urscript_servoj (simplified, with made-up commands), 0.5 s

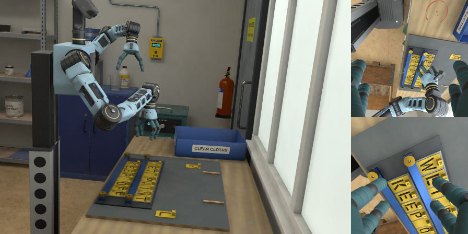R joints 34 29 -47 112 46 -115 89, 397 -136 154, -4 -8 -100, 84 -54 0, 60, tips 18 -38 131, 19 38 131, -19 38 131, -19 -37 131. L joints 149 66 -114 133 -44 80 64, 302 141 444, -1 -34 -94, 100 0 -1, 112, tips 19 66 131, 19 -66 131, -19 -66 131, -19 66 131. Torso joints 846. Base. Camera 330 -1801 652, 12 97 -23, 99 -10 7
right: servoj([0.5891, 0.5106, -0.8286, 1.9605, 0.8094, -2.0092, 1.5542])
right: rq_move(119)
right: set_thumb([0.018, -0.038, 0.131])
right: set_index([0.019, 0.038, 0.131])
right: set_middle([-0.019, 0.038, 0.131])
right: set_ring([-0.019, -0.037, 0.131])
left: servoj([2.6024, 1.1478, -1.9931, 2.3148, -0.7642, 1.3903, 1.1146])
left: rq_move(0)
left: set_thumb([0.019, 0.066, 0.131])
left: set_index([0.019, -0.066, 0.131])
left: set_middle([-0.019, -0.066, 0.131])
left: set_ring([-0.019, 0.066, 0.131])
set_torso([0.846])
set_base([0.000, 0.000, 0.0000])

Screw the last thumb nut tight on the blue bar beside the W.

halt
